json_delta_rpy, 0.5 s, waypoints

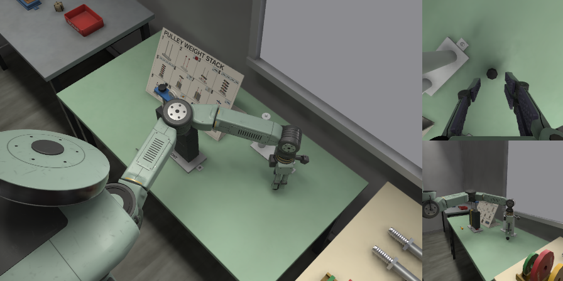R 773 -149 79, -3 3 -100, -68 -74 -1, 49. Base. Camera 83 -547 1418, 39 42 -82, 72 -69 -1

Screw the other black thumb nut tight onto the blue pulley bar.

{"arm": {"position": {"x": 1.4, "y": 2.4, "z": -52.5}, "rotation": {"roll": -2.1, "pitch": -1.5, "yaw": 0.0}}, "base": {"forward": 0.0, "left": 0.2, "turn_left": 0.0}}
